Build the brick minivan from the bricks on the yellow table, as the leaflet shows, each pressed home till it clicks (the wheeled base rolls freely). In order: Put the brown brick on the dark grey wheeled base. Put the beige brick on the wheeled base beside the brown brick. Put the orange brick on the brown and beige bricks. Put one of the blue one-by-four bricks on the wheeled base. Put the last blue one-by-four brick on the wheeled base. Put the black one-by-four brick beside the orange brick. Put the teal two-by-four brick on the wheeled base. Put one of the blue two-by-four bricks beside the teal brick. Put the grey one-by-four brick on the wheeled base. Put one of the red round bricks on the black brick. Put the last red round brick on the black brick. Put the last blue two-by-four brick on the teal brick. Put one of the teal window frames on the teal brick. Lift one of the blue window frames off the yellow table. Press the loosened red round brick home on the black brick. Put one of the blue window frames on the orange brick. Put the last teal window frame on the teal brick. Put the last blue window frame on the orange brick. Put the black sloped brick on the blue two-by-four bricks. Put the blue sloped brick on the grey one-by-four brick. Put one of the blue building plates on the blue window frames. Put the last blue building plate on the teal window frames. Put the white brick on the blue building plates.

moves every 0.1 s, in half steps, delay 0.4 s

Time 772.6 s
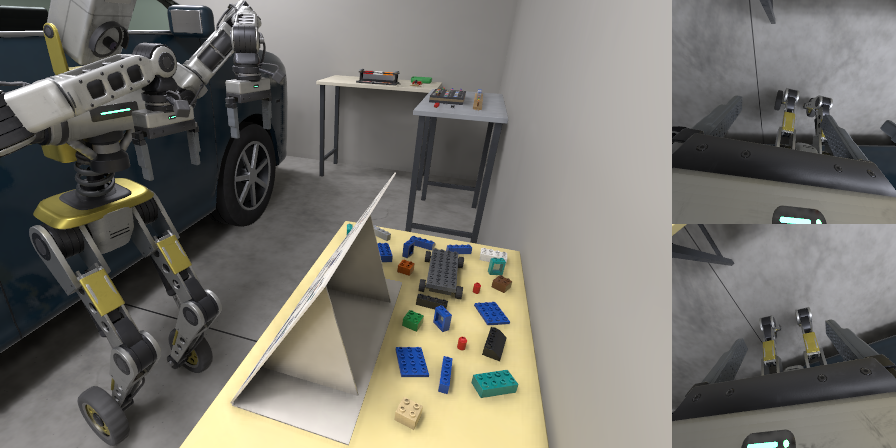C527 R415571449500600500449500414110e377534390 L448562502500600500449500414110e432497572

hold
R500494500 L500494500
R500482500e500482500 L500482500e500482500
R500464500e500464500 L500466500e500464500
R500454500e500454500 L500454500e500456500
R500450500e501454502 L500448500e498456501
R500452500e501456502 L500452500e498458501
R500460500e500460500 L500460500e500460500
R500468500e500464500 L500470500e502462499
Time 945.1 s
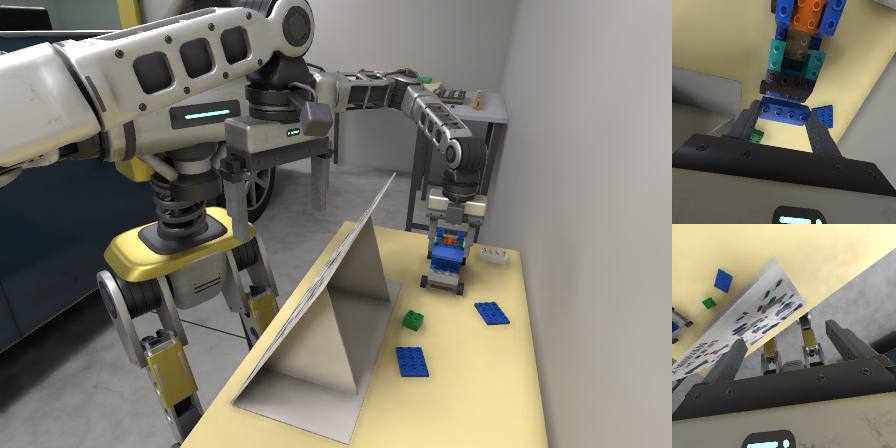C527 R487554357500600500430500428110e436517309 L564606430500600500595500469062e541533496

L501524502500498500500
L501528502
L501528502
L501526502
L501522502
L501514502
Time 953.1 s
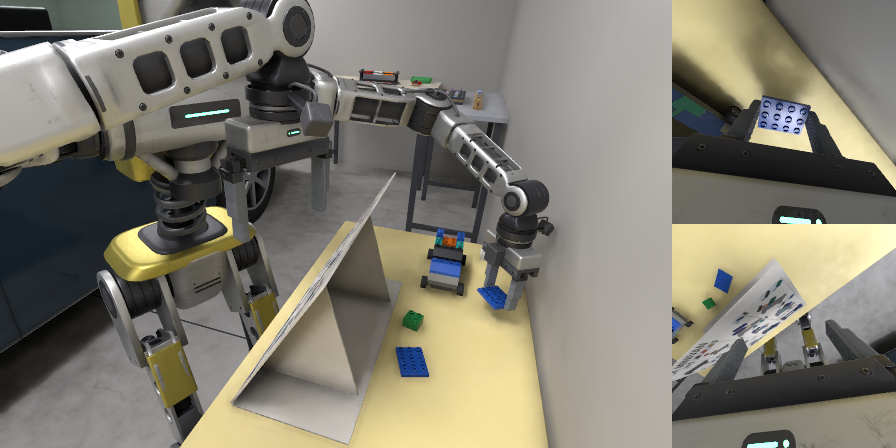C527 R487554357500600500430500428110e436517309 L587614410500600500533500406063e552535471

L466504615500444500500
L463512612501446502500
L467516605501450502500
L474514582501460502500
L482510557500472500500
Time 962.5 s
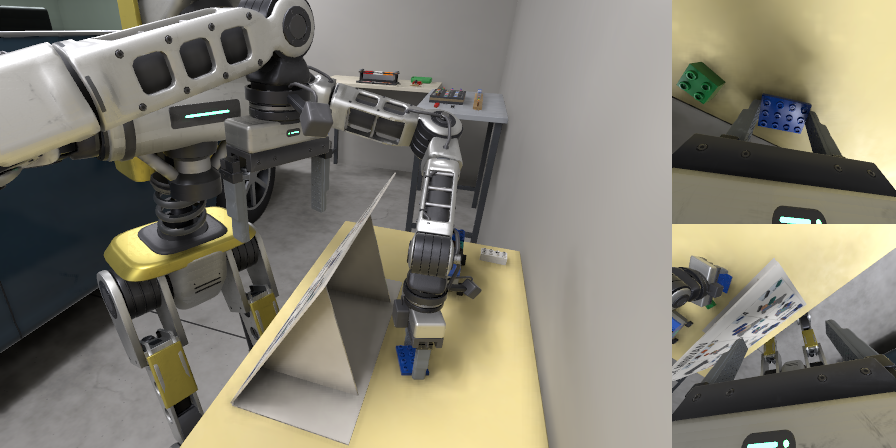C527 R487554357500600500430500428110e436517309 L540628376500600500503500400063e552545441

L546456587502562499500
L535458588503574501500
L529462585501580502500
L527464582500580500500
L526466580500580500500
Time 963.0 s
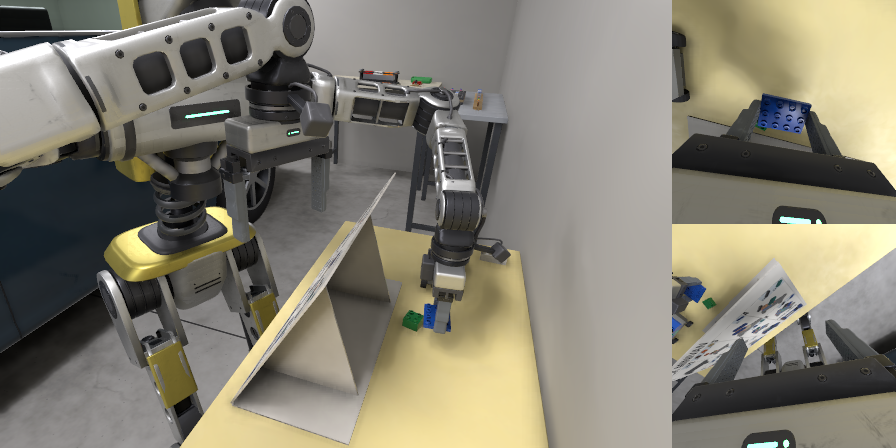C527 R487554357500600500430501428110e436517309 L555616396500600500467500406063e554536463

L527470582502580499500
L527474586502582499500
L525482587500582500500
L522492582500578500500
L519500572502574499500
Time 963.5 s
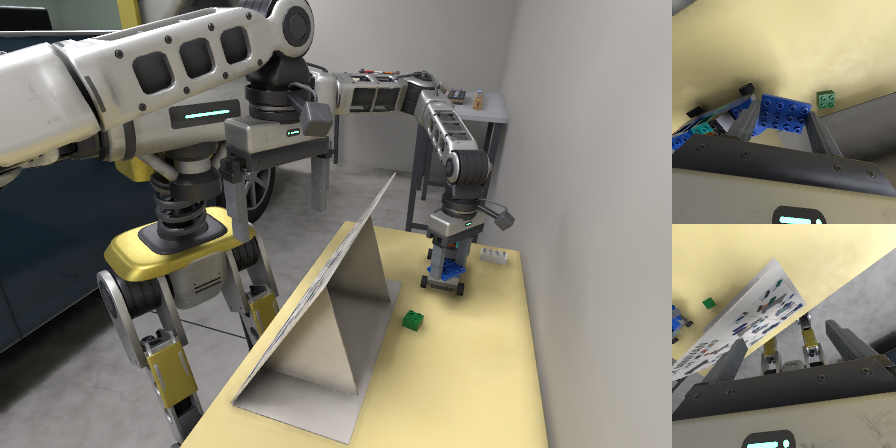C527 R487554357500600500430501428110e436517309 L562606419500600500411500454063e547532487

L513504555502560499500
L509504539500542500500
L505502520500522500500
hold
hold
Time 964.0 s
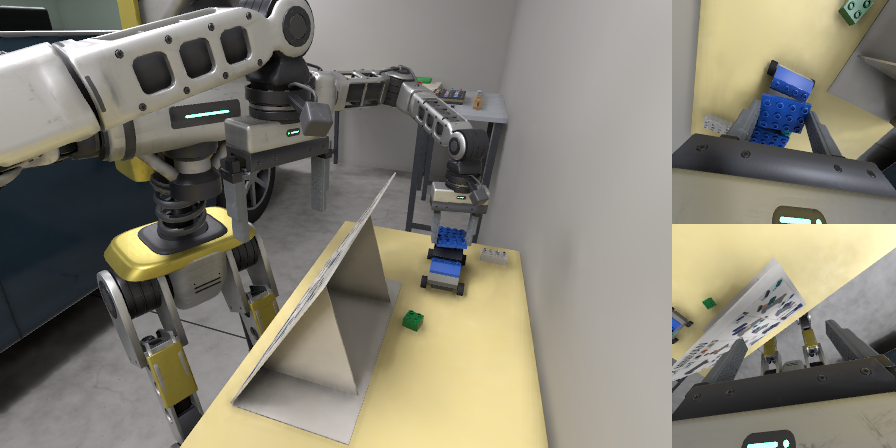C527 R487554357500600500430500428110e436517309 L568604439500600500402500522063e537532502

hold
hold
L500510500
L501518502
L501514502
L501506502
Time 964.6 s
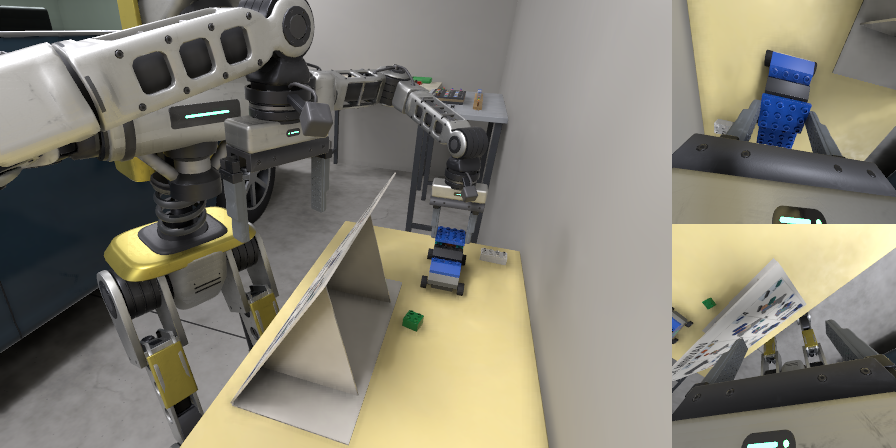C527 R487554357500600500430500428110e436517309 L568604442500600500405500531063e535531503

L500504500
L500504500
L500504500
L500506500
hold
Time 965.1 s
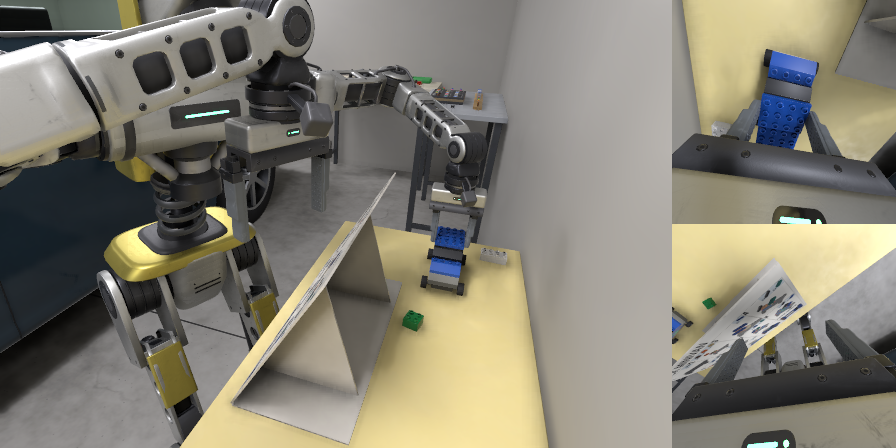C527 R487554357500600500430500428110e436517309 L569607442500600500405500531063e536532503

hold
hold
L501520502
L501532502
L502532503
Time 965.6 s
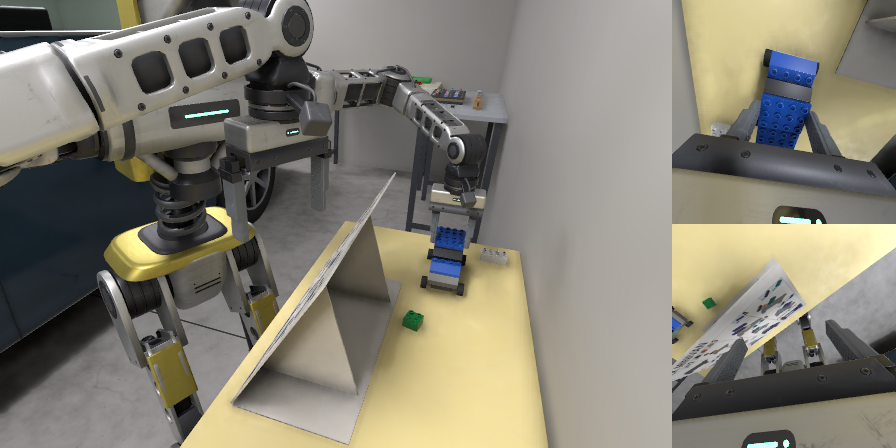C527 R487554357500600500430501428110e436517309 L568608442500600500405500531063e536532503

L500526504
L501516506
L501506506
L502502503
hold
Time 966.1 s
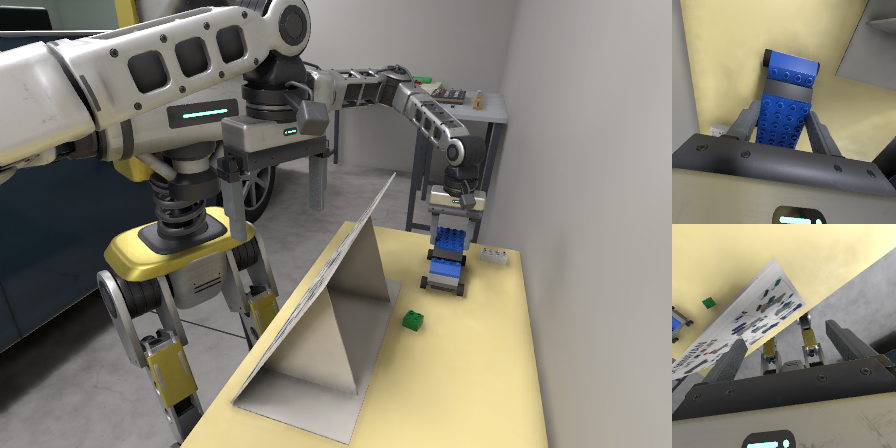C527 R486554357501600500430501428110e436517309 L568608441500600499405501531063e536532502

L500502500
hold
hold
hold
hold
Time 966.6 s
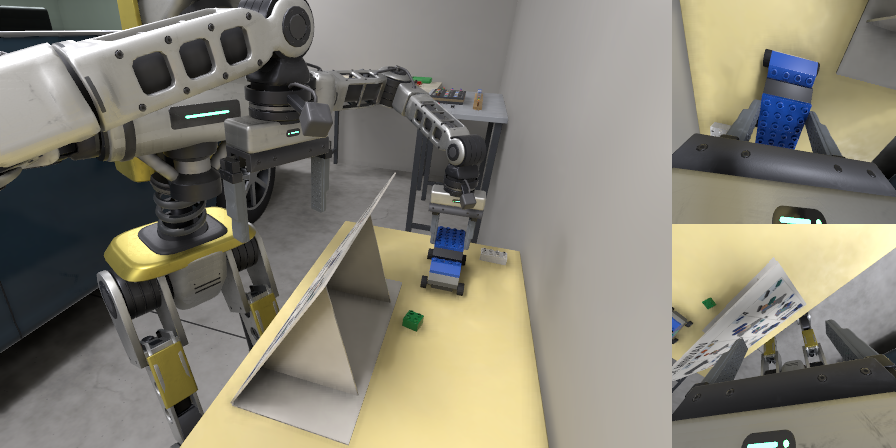C527 R487554357500600500430500428110e436517309 L568608442500600499405500531063e536532503

L500502500501500502510
hold
L500502500
hold
hold
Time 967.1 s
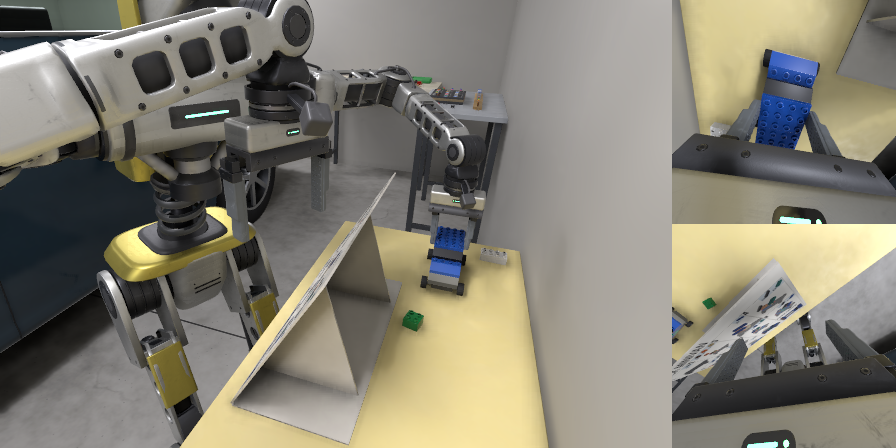C527 R487554357500600500430500428110e436517309 L568608442500600499405500531063e536532503

L500490500
L503476501500498500500
L525470499500476500500
L555472498500448500479
L577482508500432500500
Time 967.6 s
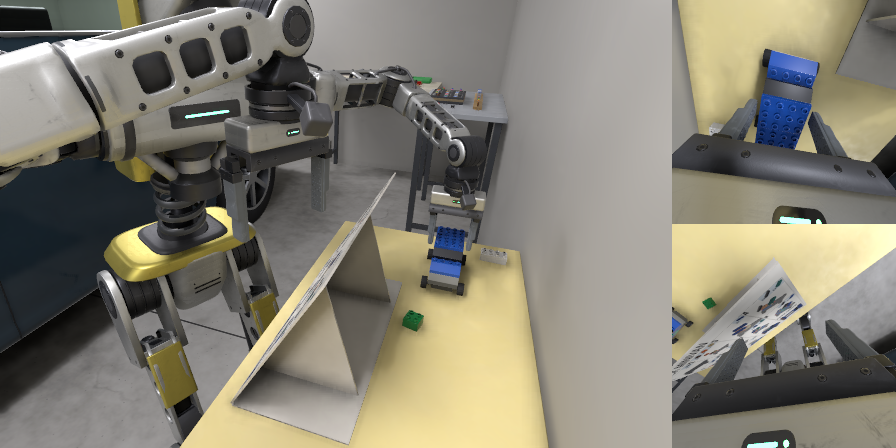C527 R487554357500600500430500428110e436517309 L568608442500600500405500531073e536532503

L583494523500426500500
L578504542502426499500
L572512555502426499500e507496489
Re497496499 L564530558499424498500e509496488
L556548553499424498500
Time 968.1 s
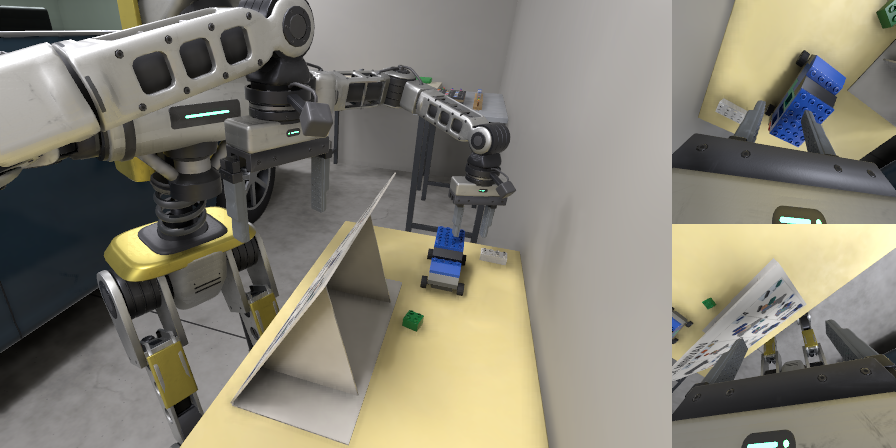C527 R487554357500600500430500428110e436517309 L586602446499600500403499477052e539532499

L551558547502426499500
L541564543502430499500
L533554532499444498500
L522538522499460498500
L512520512500478500500
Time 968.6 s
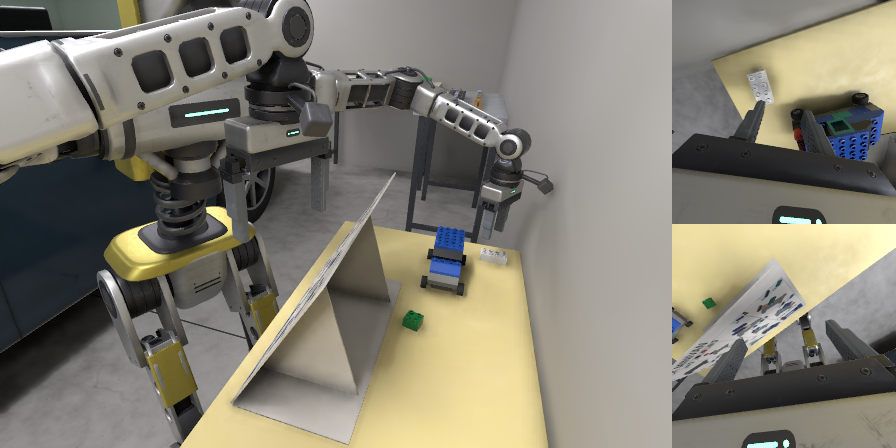C527 R487554357500600500430500428110e436516309 L600612459500600500437500422052e543532494

L505508504
hold
hold
L499520498
L500540500
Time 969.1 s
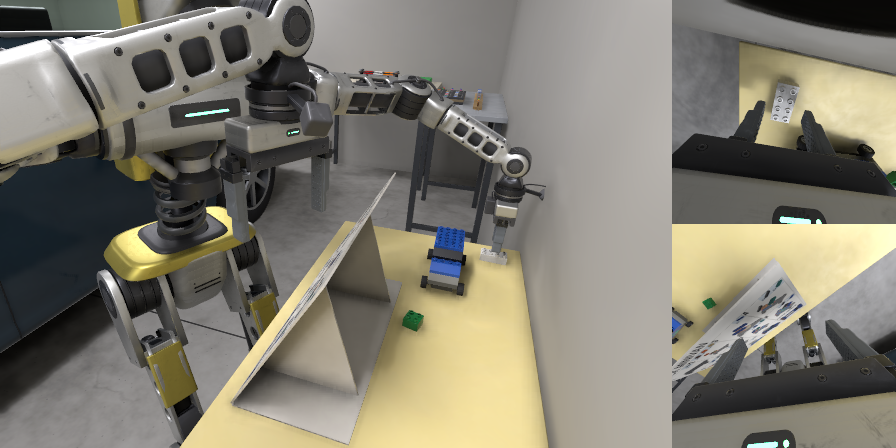C527 R487554357500600500430500428110e436516309 L606621465500600500465500406052e545536489

L500542500
L500528500
L500514500
hold
hold
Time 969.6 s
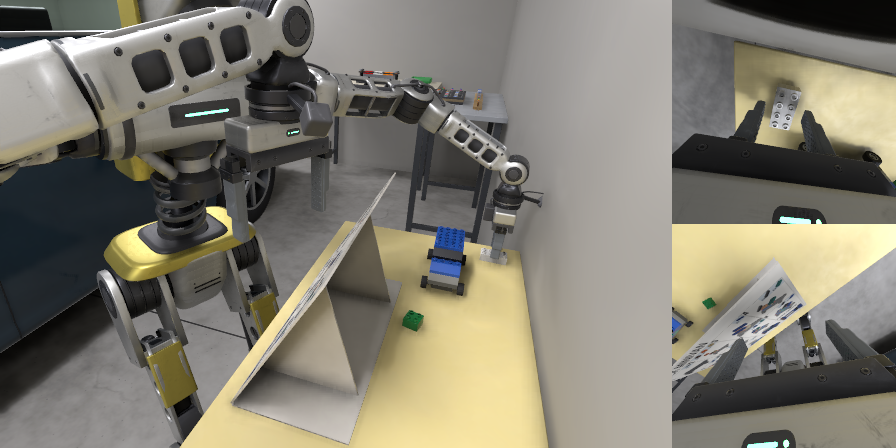C527 R487554357500600500430500428110e436516309 L606627464500600500465500406052e546538486

L500500500500500500467
hold
hold
hold
hold
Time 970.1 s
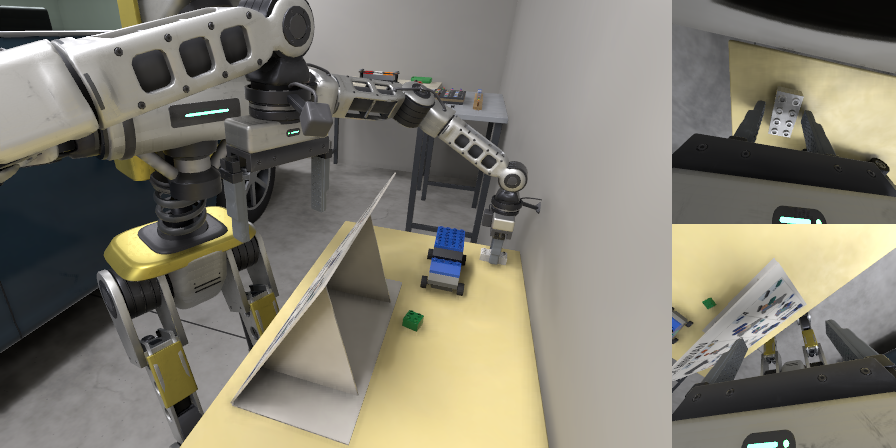C527 R487554357500600500430500428110e436516309 L606629464500600500465500406031e547539486

hold
L500486500
L500470500500506500500e497480511
L500440500500530500500
L497414499500554500500
L495400499500568500500
L488400495500574500500
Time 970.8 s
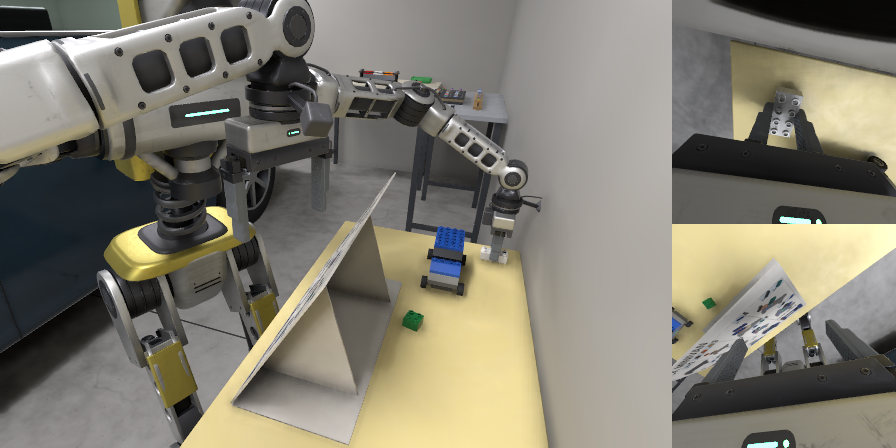C527 R487554357500600500430500428110e436516309 L606626464500600500463500407030e546537487

L462416483501576502500
L433442469501576502500
L412474461500576500500
L403498457500576500500
L404512459501574502500
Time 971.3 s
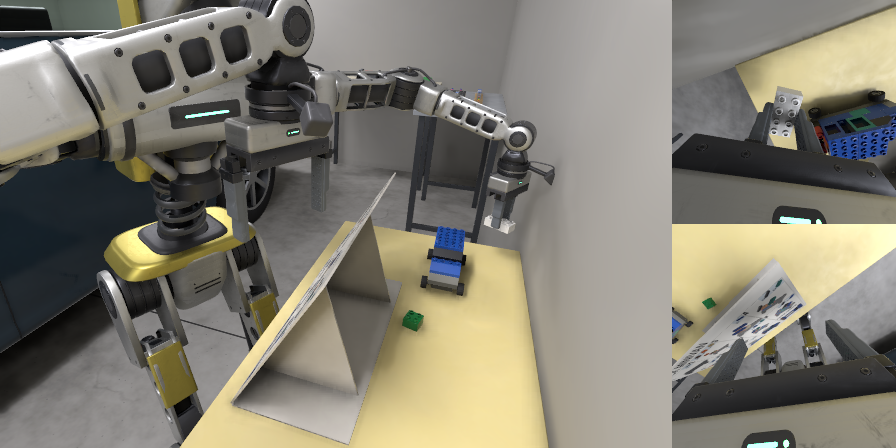C527 R487554357500600500430500428110e436516309 L602601463500600500415500447030e540531497

L411516459499568503500
L428516468499552503500
L450512478500536500500
L475508489500520500500
hold
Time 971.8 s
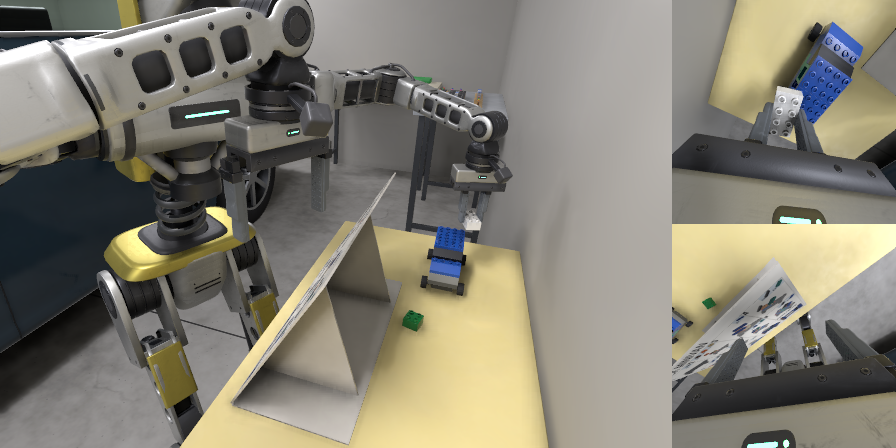C527 R487554357500600500430500428110e436516309 L577600452500600500401500514030e532531507

L500500500
hold
hold
L500510500
L500518500
L500516500
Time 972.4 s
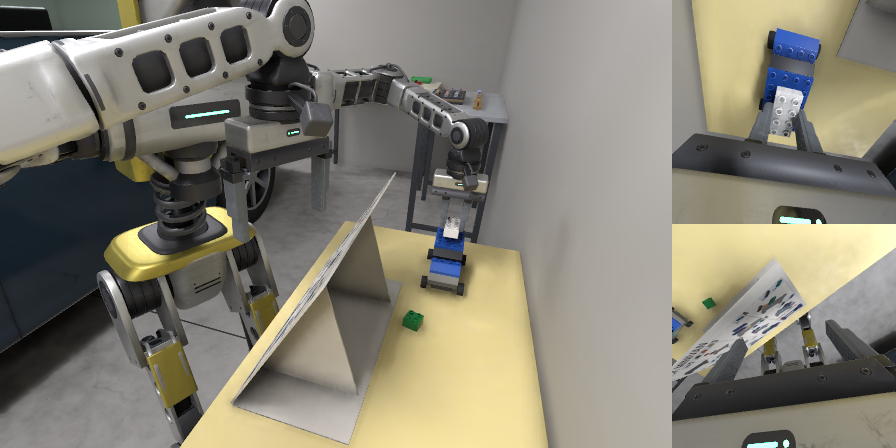C527 R487554357500600500430500428110e436516309 L570601449500600500405500531030e531531507

L500508500
L500504500
L500506500
L500518500
L500532500
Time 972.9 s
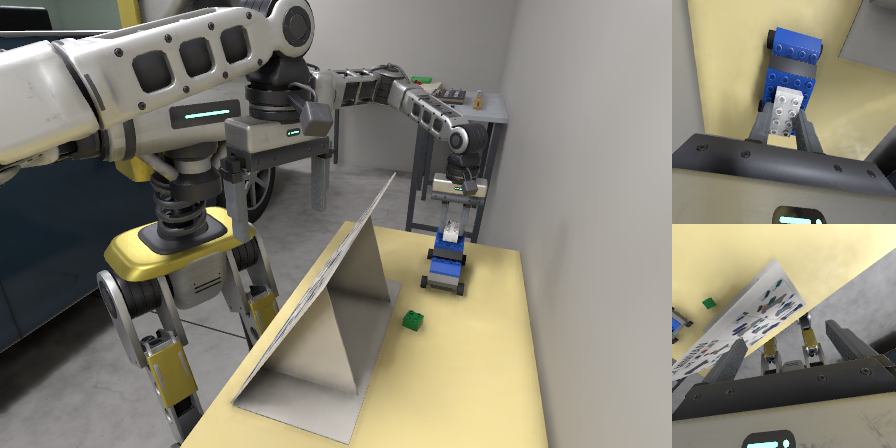C527 R487554357500600500430500428110e436516309 L570604449500600500405500531030e532531507

L501534502
L500526504
L501516506
L501506506
L501502502
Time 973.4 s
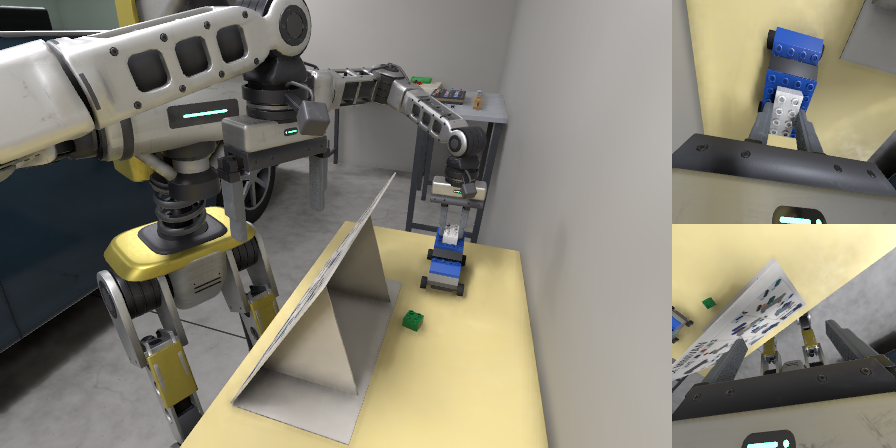C527 R486553357501600500430501428110e436516309 L570605448501600500405501531030e533531506

L500502500
hold
hold
hold
hold
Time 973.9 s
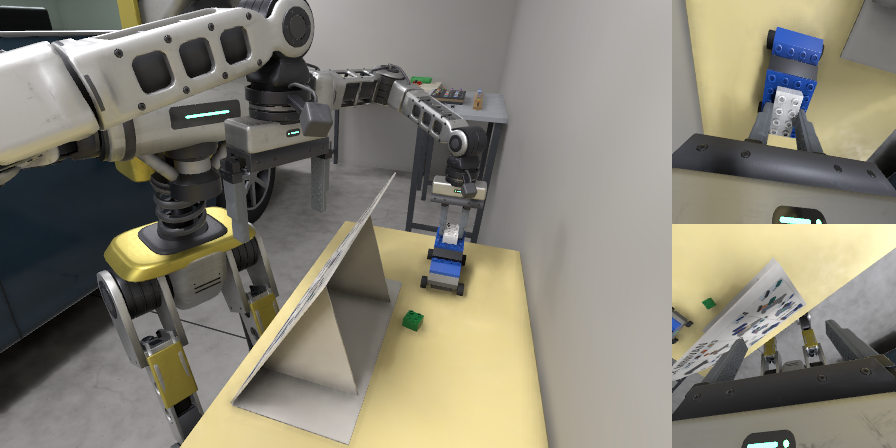C527 R487554357500600500430500428110e436516309 L570605448500600500405500531030e532531507

hold
L501502502501500502511
hold
L500502500
hold
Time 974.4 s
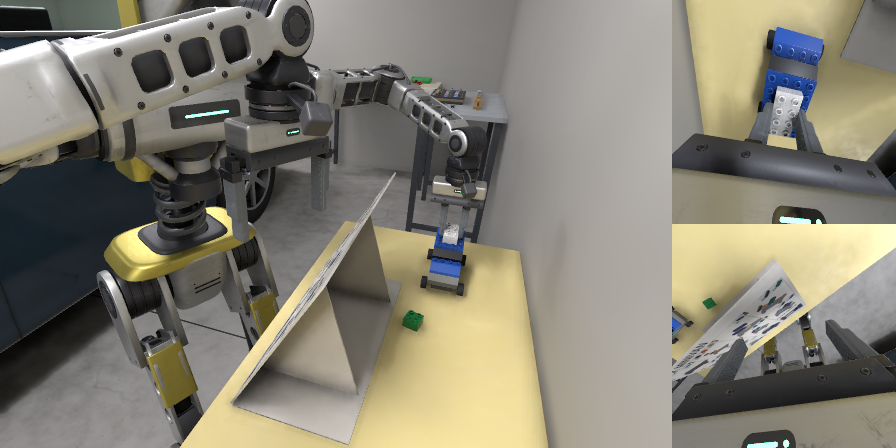C527 R487554357500600500430500428110e436516309 L570605448500600500405500531030e532531507

L500490500
L500472500
L502468515499496498500
Re500498500 L508488549499488498500e468508528
L509508578500482500539
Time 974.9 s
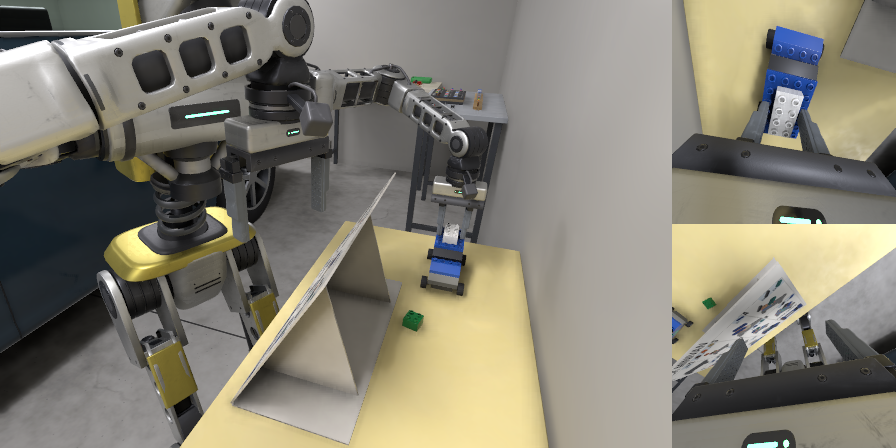C527 R487554357500600500430500428110e436516309 L571604449500600500405500531041e532531507

L504516590500478500500
L494518592500476500500
L483516586500474500500
L474516578500472500500
L462518562500468500500e442508527
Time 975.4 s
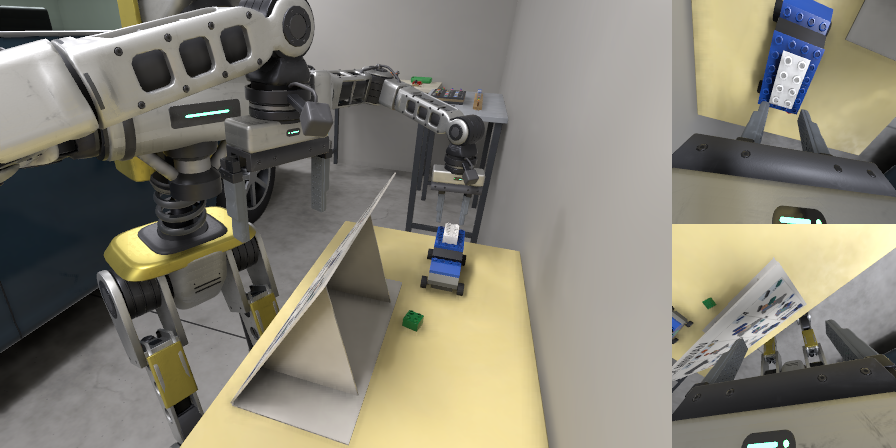C527 R487554357500600500430500428110e436516309 L572603464500600500402500519041e523533514

L455522550500466500500
L455522545500468500500
L455522545501468502500
L456520544501468502500
L462518538500474500500
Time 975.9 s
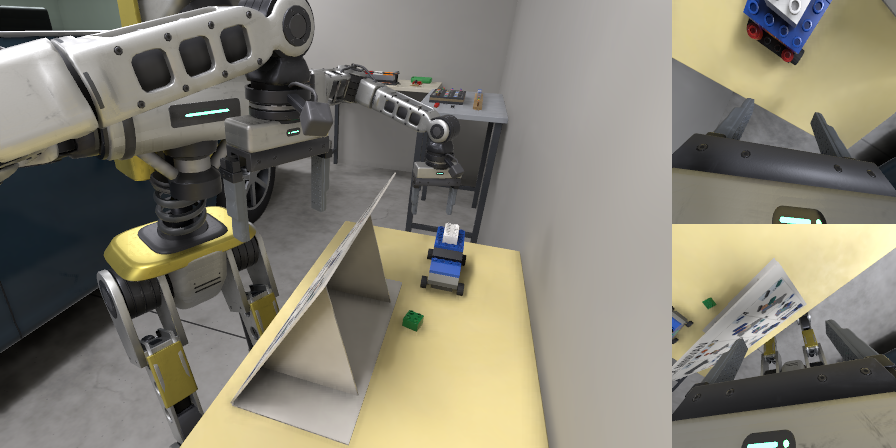C527 R487554357500600500430500428110e436516309 L562609484500600500401500487080e506533523

L471514529500480500500e461504509
L482508517500488500500
L492502507500494500500
L498500501
hold
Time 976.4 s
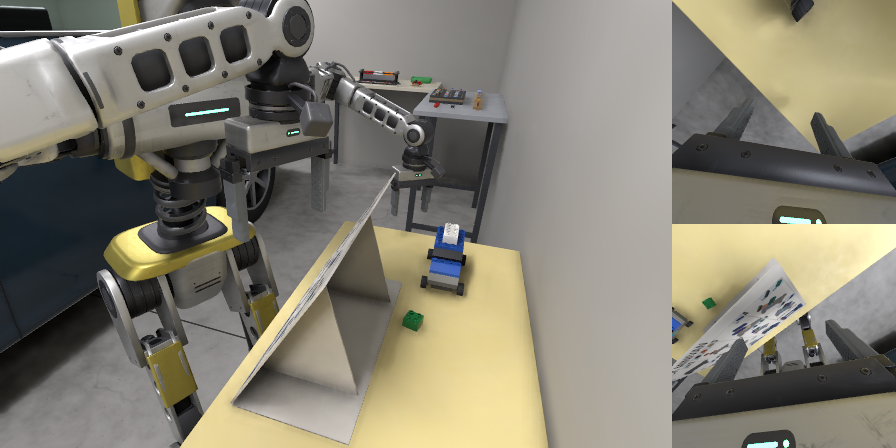C527 R487554357500600500430500428110e436516309 L552613494500600500406500465080e493533527

hold
hold
hold
hold
hold
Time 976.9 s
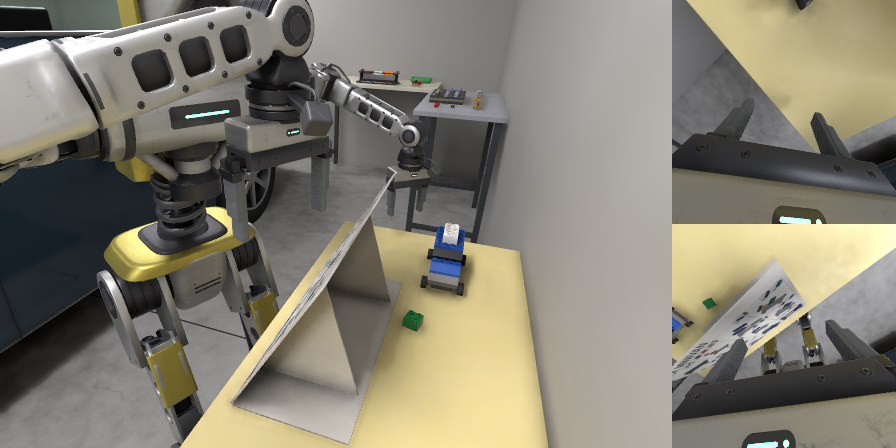C527 R487554357500600500430500428110e436516309 L551613495500600500407500462080e492533527

hold
hold
hold
hold
hold
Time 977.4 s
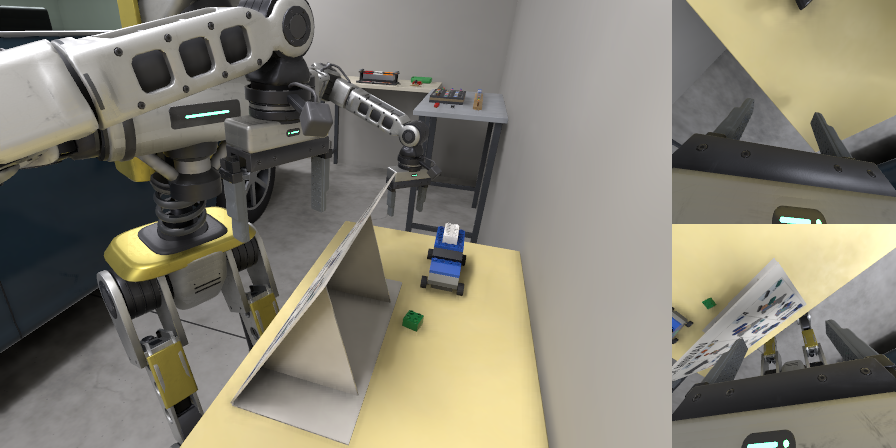C527 R487554357500600500430500428110e436516309 L551613495500600500407500462080e492533527

done
